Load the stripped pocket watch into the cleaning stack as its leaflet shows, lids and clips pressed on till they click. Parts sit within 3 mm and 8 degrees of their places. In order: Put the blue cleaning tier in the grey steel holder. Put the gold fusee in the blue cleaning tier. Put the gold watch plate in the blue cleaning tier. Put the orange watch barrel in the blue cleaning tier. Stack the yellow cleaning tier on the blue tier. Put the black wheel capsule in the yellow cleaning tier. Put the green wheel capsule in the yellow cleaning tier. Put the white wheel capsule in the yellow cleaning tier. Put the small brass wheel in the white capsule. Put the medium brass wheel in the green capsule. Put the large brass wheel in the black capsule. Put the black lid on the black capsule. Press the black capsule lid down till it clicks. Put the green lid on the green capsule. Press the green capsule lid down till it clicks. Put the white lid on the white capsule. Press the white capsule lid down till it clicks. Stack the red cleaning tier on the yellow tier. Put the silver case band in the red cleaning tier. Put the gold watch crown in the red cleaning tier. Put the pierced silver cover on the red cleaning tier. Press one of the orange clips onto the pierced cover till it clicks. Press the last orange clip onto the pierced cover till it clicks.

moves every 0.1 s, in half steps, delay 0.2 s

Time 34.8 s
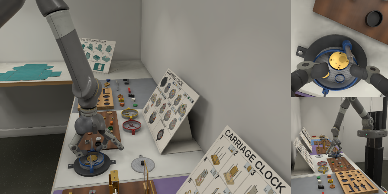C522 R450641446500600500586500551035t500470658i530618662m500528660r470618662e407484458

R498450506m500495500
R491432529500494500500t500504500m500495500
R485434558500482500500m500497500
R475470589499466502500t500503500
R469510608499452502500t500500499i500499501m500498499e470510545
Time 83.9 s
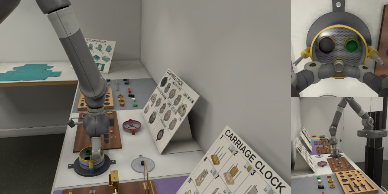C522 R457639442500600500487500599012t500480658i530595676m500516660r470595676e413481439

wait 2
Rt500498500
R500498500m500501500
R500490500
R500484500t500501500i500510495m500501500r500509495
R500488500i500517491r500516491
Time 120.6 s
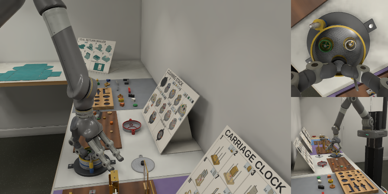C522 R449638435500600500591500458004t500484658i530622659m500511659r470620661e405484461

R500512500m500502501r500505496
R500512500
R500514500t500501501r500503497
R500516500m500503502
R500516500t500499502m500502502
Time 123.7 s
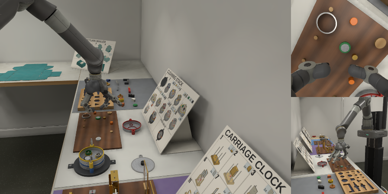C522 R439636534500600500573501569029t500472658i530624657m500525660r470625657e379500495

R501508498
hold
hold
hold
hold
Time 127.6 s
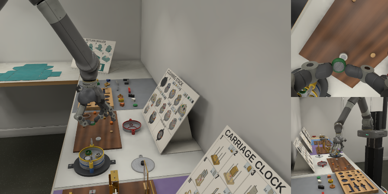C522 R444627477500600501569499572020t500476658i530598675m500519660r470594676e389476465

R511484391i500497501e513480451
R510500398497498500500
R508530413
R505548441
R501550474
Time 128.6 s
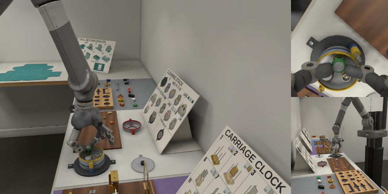C522 R447635445499600500568500573020t500476658i530595676m500519660r470594676e403477451

hold
R500508500
R500516500
R503518500
R503514500
hold
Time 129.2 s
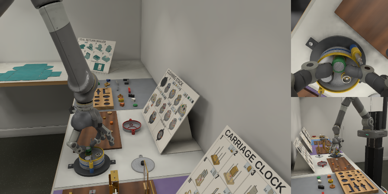C522 R447637446499600500568500573020t500476658i530595676m500519660r470594676e406479451

hold
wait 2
Rt500503499m500495498
Rt500501499m500498499
Rt500499500m500501500
Rt500498500m500502500
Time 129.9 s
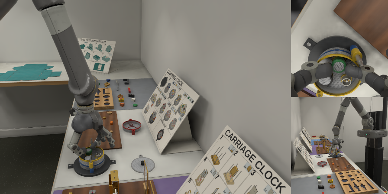C522 R447638446500600500568500573020t500476658i530595676m500519660r470594676e406479451

Rt500497500m500503500
Rt500499500i500510495m500503500r500510495
Ri500517491r500516491
Ri500517491r500522488
Ri500516489r500517490
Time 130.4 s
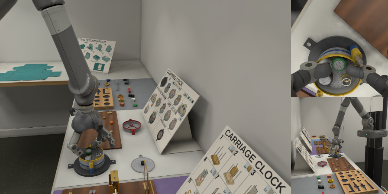C522 R447638446500600500568500573025t500474658i530602672m500522660r470601672e406479451

R500498500i500514489r500512492
R500496500i500512491r500508493
Rr500507494
R498498499
Ri500501499
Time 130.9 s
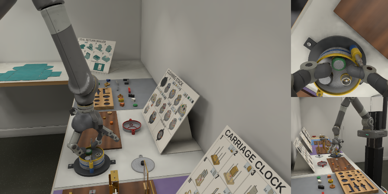C522 R447638446500600500568500573025t500475658i530624658m500523660r470622659e406479451

R500500500
hold
hold
hold
R499500502
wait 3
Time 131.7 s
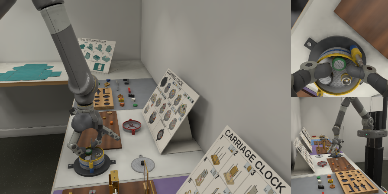C522 R447638446500600500568500573025t500475658i530625657m500523660r470625657e406479451

Rt500505500m500495500
hold
Rt500505500m500495500
Rt500504500m500495500
Rt500503500m500495500
Rt500503500m500495500
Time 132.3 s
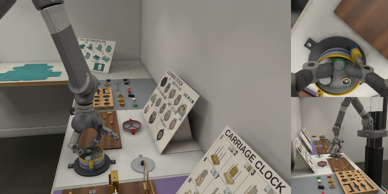C522 R447638446500600500568500573015t500479658i530625657m500518660r470625657e406479451

Rt500504500
Rt500504500
Rt500501499i500498501m500497499r500498501
Rt500502499i500500501m500500499r500500499
R500502500m500501500r500501499
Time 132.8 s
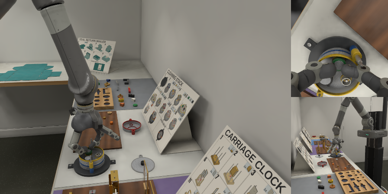C522 R447638446500600500568500573005t500484658i530624657m500512660r470624657e406479451

R499508502m500501500r500502499
R500512503t500501500i500501500
R500512503
R499514502m500500501
R500516500
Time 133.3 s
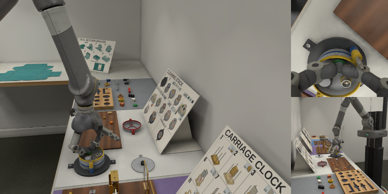C522 R447639446500600500568500573004t500485657i530625656m500512659r470625656e407480451

R500518500t500501500i500499500m500498500r500498502
Rt500502499i500495504m500496498r500493506
Ri500492507m500496499r500491508
Ri500492506r500491507
Rt500501501i500494504r500492506
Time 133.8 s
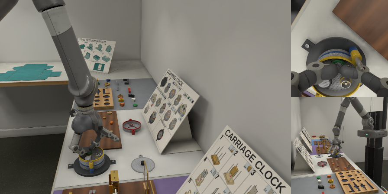C522 R447640446500600501568499573000t500487655i530616665m500510657r470620661e408480450

R496504499t500499502i500498502m500499501r500496503
R496484499t500494502i500505496m500505502r500504497
R498456506499496502500t500489502i500512491m500511502r500510492
R501428524500488500500t500488502i500511491m500513502r500510492
R501438548499480502500i500509492r500508493e443472528
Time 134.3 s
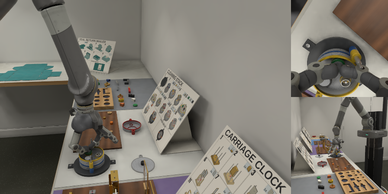C522 R447635447500600501567499574007t500483657i530616665m500513658r470617664e404477450

R505476580499476502500
R507510603497474500500t500498500i500503497
R506524607497474500500i500503497
R504530600500472500500i500503497
R505540590502474501500i500503497
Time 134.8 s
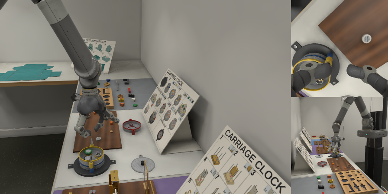C522 R448630469500600499549501587025t500475657i530619662m500523660r470623659e396477461

R505544565503480500500i500503497
R503544531501490498500i500503497
R499532507i500503497
Ri500504496
hold
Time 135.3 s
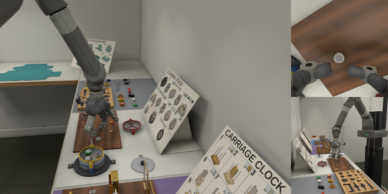C522 R449641483499600499536501593025t500475658i530616664m500523660r470623659e400487470

Ri500506495
hold
hold
R501518498i500505496
R501534498i500505496
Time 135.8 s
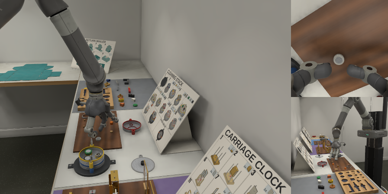C522 R449641483500600500536500593025t500475658i530618663m500523660r470623659e400487470

R500536500i500505496
R499526502i500505496
R498514499
hold
Ri500502498
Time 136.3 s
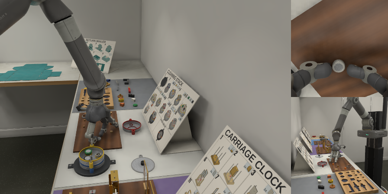C522 R449648483500600500536500593025t500475658i530623658m500523660r470623659e405492471

hold
Rt500504500i500502498m500496500r500502498
Rt500505500m500495500
hold
Rt500504500m500495500
Rt500503500m500495500
Rt500500499i500502498m500498499r500502498
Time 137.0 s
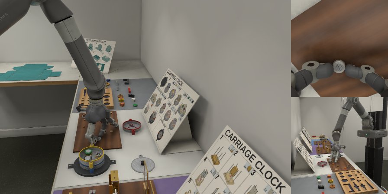C522 R449648483500600500536500593017t500478658i530622659m500519660r470622659e405492471

Rt500501498i500498501m500495497r500499501
R500502500t500502498i500494505r500494505
R500498500t500504498i500492507m500494497r500491507
R500480500i500493505r500491507
R501458498500498500500i500495504r500493505
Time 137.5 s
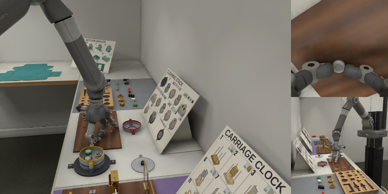C522 R449648483500600500536500593016t500478658i530616665m500518660r470619662e405491471

R504432485500490500500i500495503r500494504
R507418467500480500500i500494504e467444459
R513434435500472500500r500495503e486450446
R519462403499468502500i500495503r500495503e510464432
R523480389499468502500e525476427
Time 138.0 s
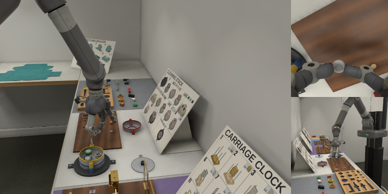C522 R450633478501600500525500597016t500478658i530607671m500518660r470608670e398479462

R525490387499468502500i500498501m500494498r500496502e527484428
R521500392500468500500i500498501r500497502e530494434
R519512401500472500500
R513526438499482502500i500498501r500497501
R505536475499492502500i500498501r500499500
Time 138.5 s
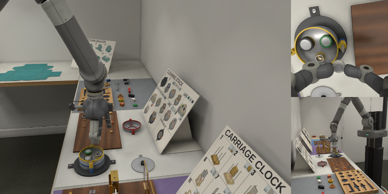C522 R456629448500600500494500600016t500478658i530603673m500518660r470603673e406476442

R500526497
R500508500498500499500i500498501r500497501
hold
hold
R500508500i500499500r500496502
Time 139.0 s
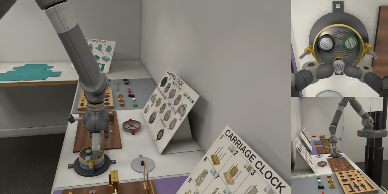C522 R457635442500600500488500599016t500478658i530600674m500517660r470599674e410479441

R500516500
R500518500i500498500
R500514500501498498500i500497501r500499500
Ri500496502m500494497
R498502499
